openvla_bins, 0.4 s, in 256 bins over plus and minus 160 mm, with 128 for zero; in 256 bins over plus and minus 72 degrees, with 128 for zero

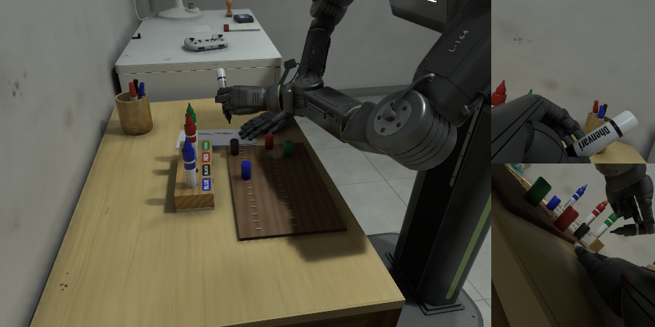R 58 -47 981, -30 91 28, -72 -2 -70, 25, tips 46 87 63, 23 121 81, 4 129 85, -15 122 82, -34 103 72. L -48 -158 861, -60 -4 80, 80 -6 60, 15, tips 12 -23 104, 20 -51 105, 5 -51 105, -9 -35 47, -18 -35 43. Base. Camera 1195, -1 -84 -54

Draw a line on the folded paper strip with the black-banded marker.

128 128 128 128 128 128 75 128 128 128 128 128 128 128 128 128 128 128 128 128 128 128 115 144 152 168 128 94 1 128 128 128 128 128 128 128 128 128 128 128 128 128 128 128 128 128 128
